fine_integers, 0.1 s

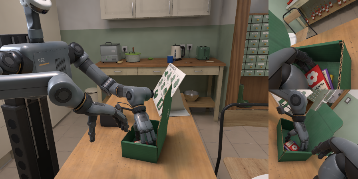R 528 -215 190, 8 11 -99, 62 78 13, 94, tips 17 -9 123, 29 101 125, 6 102 125, -18 102 121. L 586 -22 35, -1 0 -100, -69 72 1, 69, tips 17 -5 124, 28 -91 125, 6 -91 125, -16 -88 120. Base. Camera 834 -729 522, -35 89 -30, 93 36 -3
52831,-21468,18974,10192,29265,1976,9389,1695,-857,12280,2858,10136,12473,560,10228,12460,-1757,10222,12068,58576,-2241,3499,11721,-29091,-88,6915,1674,-521,12355,2762,-9109,12464,560,-9063,12462,-1629,-8808,12041,0,0,0

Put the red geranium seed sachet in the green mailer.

52862,-21435,18954,10192,29267,1970,9394,1709,-919,12273,2868,10141,12470,560,10209,12462,-1768,10240,12065,58519,-2110,2936,11714,-29059,-127,5412,1720,-1239,12358,2770,-8811,12508,560,-8772,12461,-1634,-8663,12066,-2,0,-2
